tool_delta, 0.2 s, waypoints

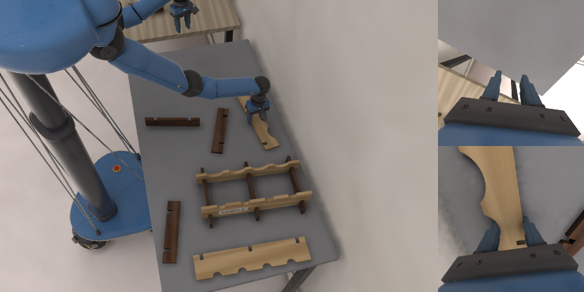R 190 1370 1034, 0 100 0, -94 0 -35, 49. L -142 1168 1400, 1 100 -4, -81 -2 -59, 41. Base. Camera 1383, 2 84 54, 100 -2 0

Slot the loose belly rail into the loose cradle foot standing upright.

R497501461502500499488 L516498501498502486500 B500500500
